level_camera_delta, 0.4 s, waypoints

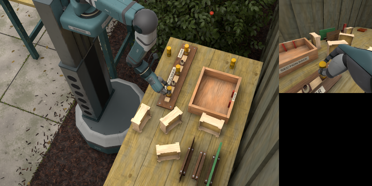R 28 1566 886, 63 77 12, 18 0 -98, 10, tips 15 29 125, 15 63 126, 6 44 69. Camera 1662, -7 87 48, 100 8 0

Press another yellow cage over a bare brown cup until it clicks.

R500505500500500500490t500505499i500495499m500500500
